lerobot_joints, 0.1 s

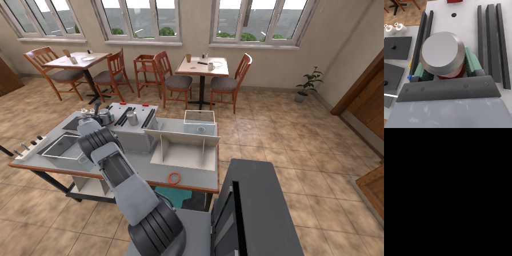R joints 38 63 51 -74 38 -86, 571 -544 970, 15 -86 -48, -99 -17 0, 62. Torso joints 495. Base. Head -83 43. Camera -50 84 1529, 9 -73 -68, -99 -12 0
{"j1.pos": 38.3, "j2.pos": 63.3, "j3.pos": 51.4, "j4.pos": -74.5, "j5.pos": 37.6, "j6.pos": -85.9, "grip.pos": 66, "t1.pos": 495.5, "forward.pos": 0.0, "left.pos": 0.0, "turn_left.pos": 0.0, "pan.pos": -83.1, "tilt.pos": 43.0}

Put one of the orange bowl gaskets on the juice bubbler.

{"j1.pos": 38.1, "j2.pos": 60.6, "j3.pos": 51.6, "j4.pos": -71.4, "j5.pos": 38.7, "j6.pos": -89.5, "grip.pos": 85, "t1.pos": 495.3, "forward.pos": 0.0, "left.pos": 0.0, "turn_left.pos": 0.0, "pan.pos": -83.1, "tilt.pos": 43.0}
